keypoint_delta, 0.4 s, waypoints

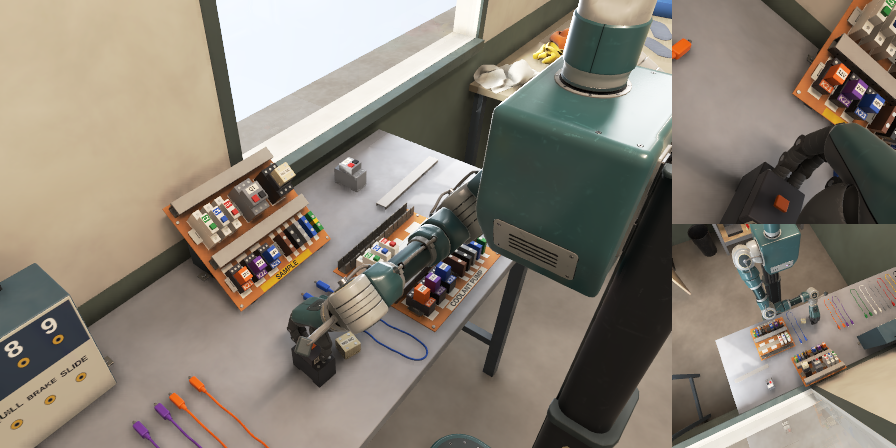R -66 815 595, 1 100 0, -71 0 70, 39, tips 15 20 124, 24 74 125, 6 74 125, -10 40 64, -22 39 58. Base. Camera 883, -2 65 76, 100 3 0

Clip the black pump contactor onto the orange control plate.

R506457509488500511510500489t502523495i499488498m500490497r500500496l501500497 B500500500
